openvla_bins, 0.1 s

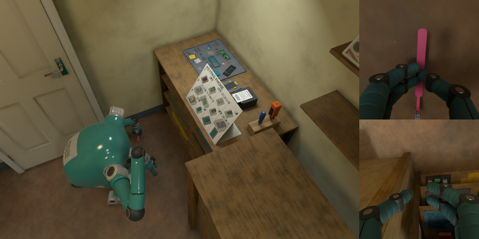R -144 291 1567, 29 52 81, -34 -73 59, 22, tips 0 -20 145, 12 19 146, -12 19 147. L -408 145 2645, 2 58 81, -99 12 -6, 0, tips 0 7 145, 12 -7 146, -12 -6 147. Base. Camera 2275, -3 -58 -82

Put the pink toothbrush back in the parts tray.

128 128 128 128 128 128 45 128 128 128 128 128 128 128 128 128 128 128 128 128 128 128 0 128 128 128 128 128 128 128 128 128 128 128 128
